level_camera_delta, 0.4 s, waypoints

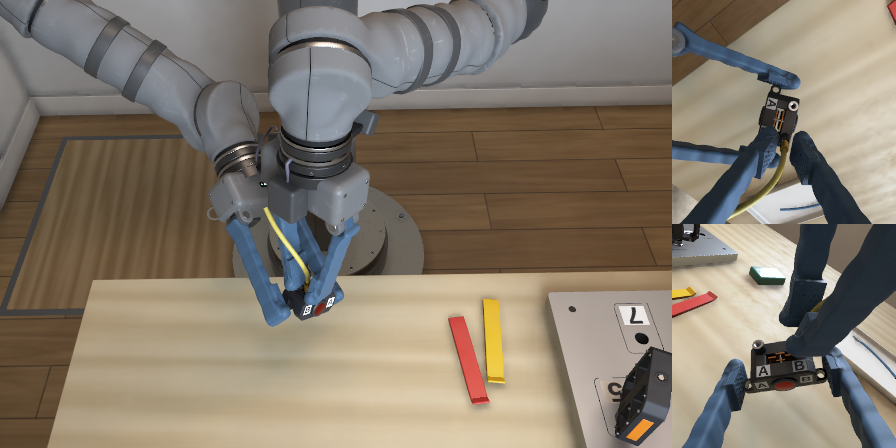R -46 620 382, 42 37 -83, -65 -51 -56, 72. L -39 570 374, -8 98 -19, 75 -7 -66, 13. Camera 698, -1 78 62, 100 2 0

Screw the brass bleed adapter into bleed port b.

R500500500500500500490 L500500500510389522500
